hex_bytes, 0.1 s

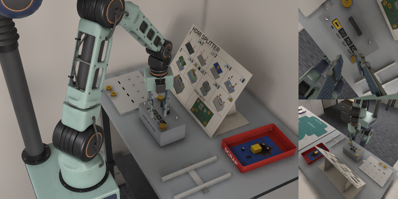R 31 971 1092, 0 100 1, 99 0 15, 34. Base. Camera 1970, 0 64 77, 100 0 0

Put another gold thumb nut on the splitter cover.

9167A27FB802803648C05800800800
